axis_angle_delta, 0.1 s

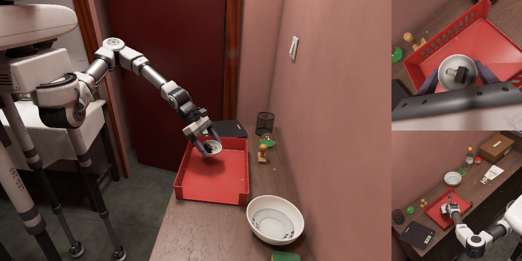R 699 141 90, 59 -24 -77, -42 -90 -4, 83. Camera 774 -587 592, -16 85 -50, 99 17 -3

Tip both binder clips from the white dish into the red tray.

position: -0.1 0.0 -0.8; rotation: 0.81 0.58 -0.10 5.5; gripper: 7.5
